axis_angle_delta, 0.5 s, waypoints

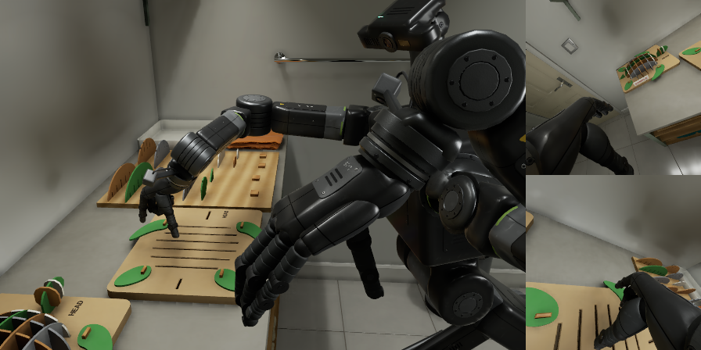R 613 -105 878, 4 -1 -100, 75 -66 4, 65, tips 15 -7 125, 15 103 125, 6 43 74, -10 40 66, -22 39 60. L 378 472 1109, 0 0 -100, -100 0 0, 96, tips 15 12 123, 21 -106 124, 4 -106 125, -13 -107 122, -28 -104 102. Base. Camera 454 799 1362, -9 -92 -38, -100 10 -1

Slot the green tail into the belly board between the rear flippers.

right position: -2.7 -9.7 2.7; rotation: -0.08 -0.07 0.99 6.0; gripper: 3.3; thumb: 0.0 2.3 0.0; index: 0.0 -2.5 0.1; middle: 0.0 0.0 0.0; ring: 0.0 0.0 0.0; little: 0.0 0.0 0.0
left position: 0.0 -0.1 0.1; rotation: 0.81 -0.58 0.02 0.1
base: 0.0 0.0 0.0
